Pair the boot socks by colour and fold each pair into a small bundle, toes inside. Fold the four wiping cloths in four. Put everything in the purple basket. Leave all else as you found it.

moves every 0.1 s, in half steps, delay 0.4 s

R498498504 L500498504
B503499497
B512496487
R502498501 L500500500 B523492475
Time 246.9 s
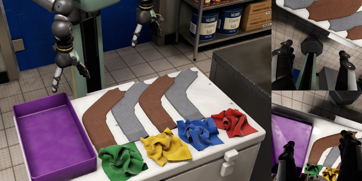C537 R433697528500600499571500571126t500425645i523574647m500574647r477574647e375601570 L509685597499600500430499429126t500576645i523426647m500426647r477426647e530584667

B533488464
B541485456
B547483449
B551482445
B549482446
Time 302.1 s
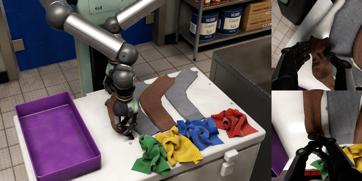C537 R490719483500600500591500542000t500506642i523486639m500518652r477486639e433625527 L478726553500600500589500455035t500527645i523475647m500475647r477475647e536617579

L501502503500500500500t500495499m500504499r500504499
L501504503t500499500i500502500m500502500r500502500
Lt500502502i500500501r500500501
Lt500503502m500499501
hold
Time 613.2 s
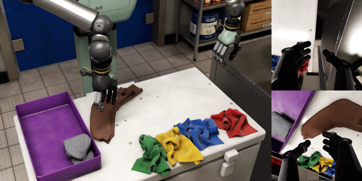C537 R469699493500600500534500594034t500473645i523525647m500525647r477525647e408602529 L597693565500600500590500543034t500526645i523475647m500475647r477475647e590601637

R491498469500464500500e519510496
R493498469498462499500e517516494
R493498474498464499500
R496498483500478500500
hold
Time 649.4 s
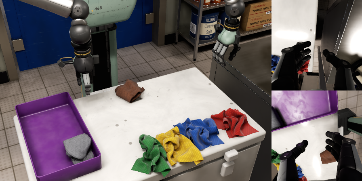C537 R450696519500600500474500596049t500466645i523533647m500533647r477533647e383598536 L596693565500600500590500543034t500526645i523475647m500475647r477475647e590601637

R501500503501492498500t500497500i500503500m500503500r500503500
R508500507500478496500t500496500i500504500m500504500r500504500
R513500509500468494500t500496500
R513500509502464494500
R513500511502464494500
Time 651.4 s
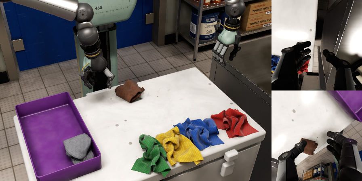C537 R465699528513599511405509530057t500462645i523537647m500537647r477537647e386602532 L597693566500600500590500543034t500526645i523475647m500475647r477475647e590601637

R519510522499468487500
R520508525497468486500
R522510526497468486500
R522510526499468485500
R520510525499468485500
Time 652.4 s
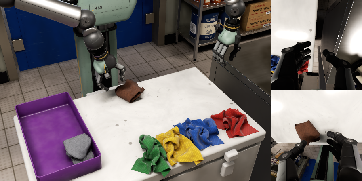C537 R476704539527594519409531473057t500462645i523537647m500537647r477537647e387606531 L597693565500600500590500543034t500526645i523475647m500475647r477475647e590601637

R510514513499470487500e510508495
R507514509498474489500
R505514508498484493500
R505516508
R503518508501498498500
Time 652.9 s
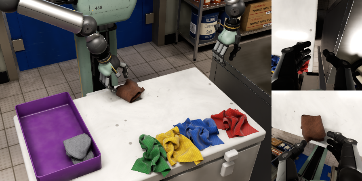C537 R481708544531591527426541447057t500462645i523537647m500537647r477537647e389609529 L597693565500600500590500543034t500526645i523475647m500475647r477475647e590601637

R502518505
R502518505
R502520505
R502520505
R502520505
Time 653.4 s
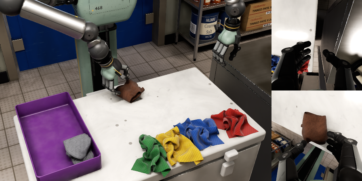C537 R483713546533590530434544439057t500462645i523537647m500537647r477537647e392612528 L597693565500600500590500543034t500526645i523475647m500475647r477475647e590601637

R500522504e509528493
R499524502e503532493
R497518501e504524495
Re505510498
hold
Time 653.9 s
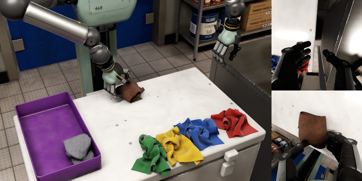C537 R484719547532590530434544439057t500462645i523537647m500537647r477537647e394617526 L597693566500600500590500543034t500526645i523475647m500475647r477475647e590601637

R499500502
hold
hold
R497498501
hold
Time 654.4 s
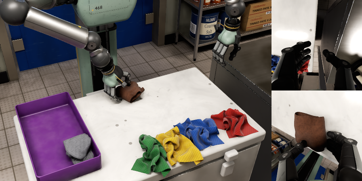C537 R484722547533590530434544439057t500462645i523537647m500537647r477537647e394619525 L597693565500600500590500543034t500526645i523475647m500475647r477475647e590601637

hold
R501492498
R503488497
R504492495
R504498495
R505504493
R504508495
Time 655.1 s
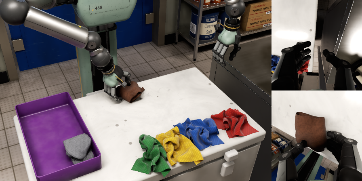C537 R484721546533590530434544439057t500462645i523537647m500537647r477537647e394619525 L597693565500600500590500543034t500526645i523475647m500475647r477475647e590601637

R501506498
R500502500
hold
hold
hold
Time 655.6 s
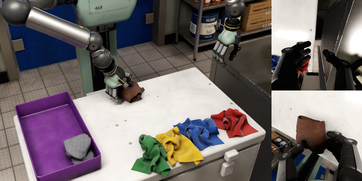C537 R486722545533590530434544439057t500462645i523537647m500537647r477537647e396620525 L597693565500600500590500543034t500526645i523475647m500475647r477475647e590601637

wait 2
Rt500501500i500499500m500499500r500499500
R499500504t500503500
R500500504t500509498i500495499m500496499r500495499
R502500505t500515497i500492499m500492499r500492499
R503502503t500516497i500491499m500491499r500491499
Rt500514497i500491499m500491499r500491499
R501500503t500511498i500492499m500492499r500492499
R500500504t500509498i500492499m500492499r500492499
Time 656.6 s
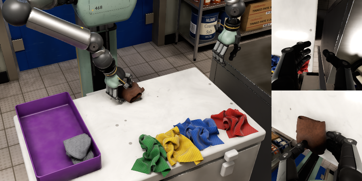C537 R486722545533590530434544439047t500468644i523533646m500533646r477533646e396620525 L597693565500600500590500543034t500526645i523475647m500475647r477475647e590601637

R500500504t500507499m500493500
R500500504t500506499i500494500m500494500r500494500
R500502504
R500502504t500504500i500496500m500496500r500496500
Rt500504500i500496500m500496500r500496500
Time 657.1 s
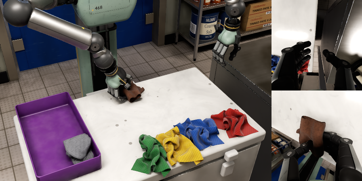C537 R487723546533590530434544439023t500482642i523523645m500523645r477522645e397620524 L597693565500600500590500543034t500526645i523475647m500475647r477475647e590601637

R501500503t500505499i500496499m500495499
R502502505t500508498i500495499m500494499r500495499
Rt500509497i500495499m500494499r500495499
R500502504t500509497i500495499m500494499r500495499
R500502504t500509497i500495499m500494498r500495499
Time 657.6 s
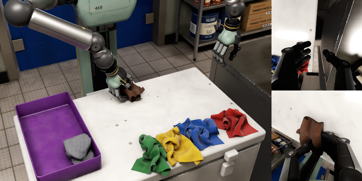C537 R488723546533590530434544439017t500484642i523518645m500519646r477517645e398621524 L597693565500600500590500543034t500526645i523475647m500475647r477475647e590601637

R502504505t500509497i500495499m500493498
hold
R503504503r500496499
R502504505t500510497
Ri500496499
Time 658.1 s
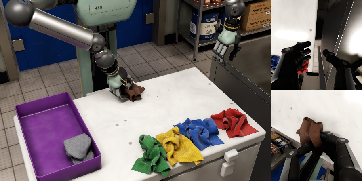C537 R488723547533590530434544439013t500486642i523515645m500517646r477515645e398621524 L597693565500600500590500543034t500526645i523475647m500475647r477475647e590601637

R500504504r500496499
Rt500510496i500495499m500493498r500495499
hold
Rm500492498
hold
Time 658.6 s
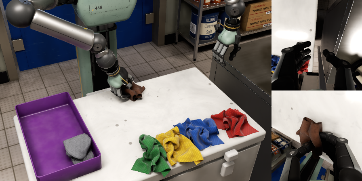C537 R489724547533590530434544439013t500486643i523514645m500517646r477514645e399621524 L597693566500600500590500543034t500526645i523475647m500475647r477475647e590601637

hold
Rt500511496
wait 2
R499498504i500495499
R499492504r500495499
R499486502
R499482502i500495498m500492498r500494498
R497476501500502500500i500495498
R497472501501502498500i500494498m500491498
R497464501503504497500
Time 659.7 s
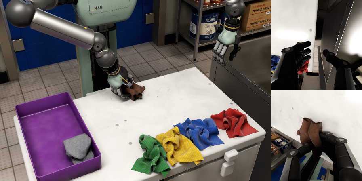C537 R489723548533590530434544439012t500487643i523514646m500517646r477514646e399621524 L597693565500600500590500543034t500526645i523475647m500475647r477475647e590601637

R496458499504506495500
R497452497504506495500t500511495
R494446498504506495500r500494498
R497444497504506495500
R496444494504506495500
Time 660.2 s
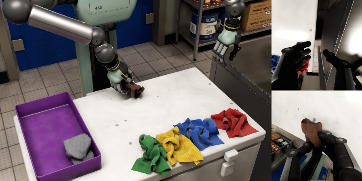C537 R489716548534589530433546441011t500487643i523513646m500516647r477513646e396618525 L597693566500600500590500543034t500526645i523475647m500475647r477475647e590601637

R496446494504506495500
R496450494504506495500e474484511
R496458494504506495500e479486511
R495464492504506495500
R491472490503514497500
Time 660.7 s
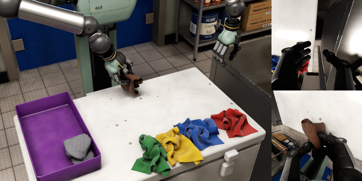C537 R489702546540586531432551447011t500487643i523512645m500516647r477512645e388614528 L597693566500600500590500543034t500526645i523475647m500475647r477475647e590601637

R489478485501524498500
R485480479501528498500
R478480472500528500500
R474482467500528500500
R470482461500530500500
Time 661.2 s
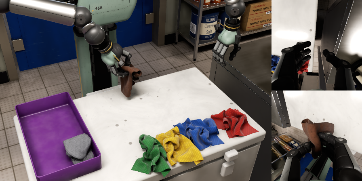C537 R488691544546583530430555454011t500487643i523512645m500516647r477512645e380611531 L597693565500600500590500543034t500526645i523475647m500475647r477475647e590601637

R466482455500530500500
R464484450500530500500
R463486447500530500500e467502519
R461486444500528500500
R460488442499528502500
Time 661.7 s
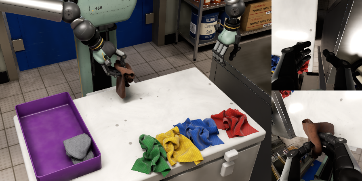C537 R482687535553583517421556474011t500487643i523512645m500516647r477512645e370612535 L597693565500600500590500543034t500526645i523475647m500475647r477475647e590601637

R460488442497530501500
R460490442498530499500
R462492443500528500500
R463494445500528500500
R465496446500530500500
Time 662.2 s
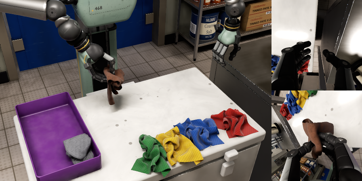C537 R472683520556583503417556497011t500487643i523512645m500516647r477512645e360614540 L597693565500600500590500543034t500526645i523475647m500475647r477475647e590601637

R465498446499528502500e494500504
R464498443499528502500e497496503
R464498443500526500500e497500503
R461500440500526500500
R459498435499526502500
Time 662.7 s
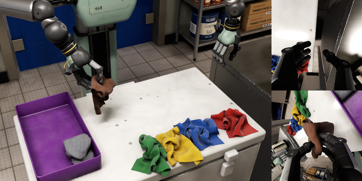C537 R462681504555583487419556519011t500487643i523512645m500516647r477512645e354617544 L596693565500600500590500543034t500526645i523475647m500475647r477475647e590601637

R459498433499526502500
R461500434500526500500m500491497
R459500433500528500500
R459500433499528502500
R463500434497526501500e517488489
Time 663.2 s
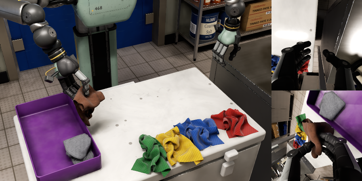C537 R451681486549583475426555539011t500487643i523512645m500516647r477512645e353618545 L596693565500600500590500543034t500526645i523475647m500475647r477475647e590601637

R464502437498526499500t500511496e517488489
R467500440500526500500e521496485
R470502445499526502500e527498480
R473502449499528502500
R479502453500528500500
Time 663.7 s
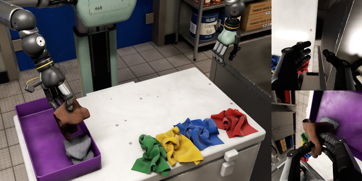C537 R439682465540583462439555557011t500487643i523512645m500516647r477512645e356617543 L596693565500600500590500543034t500526645i523475647m500475647r477475647e590601637

R484502459500526500500
R489504468499522502500
R493506474499516502500t500511495i500495498
R494514476500510500500
R495524479500506500500
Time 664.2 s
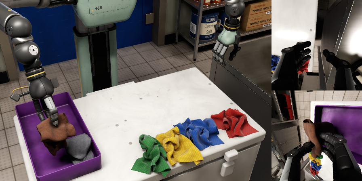C537 R432683451531584455453554570010t500488643i523512645m500516647r477512645e360616540 L596693565500600500590500543034t500526645i523475647m500475647r477475647e590601637

R496532481500504500500
R498540484
R499544487500502500500
R500540489502504501500
R500524496
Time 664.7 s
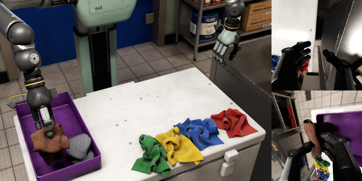C537 R430688443524584452463554575010t500488643i523512645m500516647r477512645e367617535 L596693565500600500590500543034t500526645i523475647m500475647r477475647e590601637

hold
hold
hold
hold
hold
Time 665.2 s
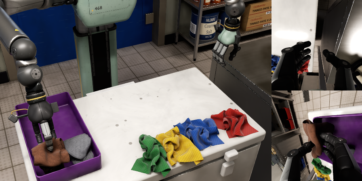C537 R430697439522585452464553577010t500488643i523512645m500516647r477512645e370620533 L596693565500600500590500543034t500526645i523475647m500475647r477475647e590601637

R501498503
R503498503
hold
hold
R499496502
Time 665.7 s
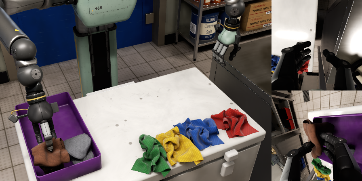C537 R430697439522585452464553577010t500488643i523512645m500516647r477512645e370620533 L596693565500600500590500543034t500526645i523475647m500475647r477475647e590601637

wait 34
R500504506
R498510510
R497512514
R496512516
R493512519
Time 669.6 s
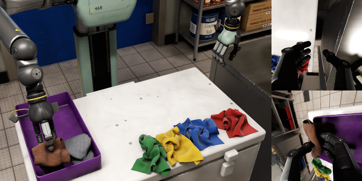C537 R430697439522585452464553577010t500488643i523512645m500516647r477512645e370620533 L596693565500600500590500543034t500526645i523475647m500475647r477475647e590601637

R492512521
R491512522e489500506
R490512526
R490510526
R487512529
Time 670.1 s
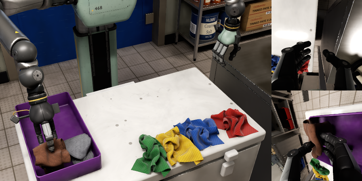C537 R430701442522585452464553577010t500488643i523512645m500516647r477512645e367622534 L596693565500600500590500543034t500526645i523475647m500475647r477475647e590601637

R487514527
R488514525
R488514525
R488514525502500501500
R491516524504498501500e490520505
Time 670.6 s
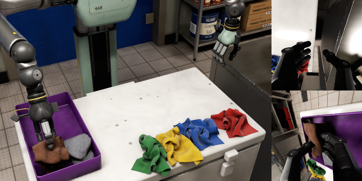C537 R427704449522585452464553577010t500488643i523512645m500516647r477512645e362623537 L596693565500600500590500543034t500526645i523475647m500475647r477475647e590601637

R490518526e490520505
R488520525502500501500
R489518522502500501500
R492518521504500501500
R493518519
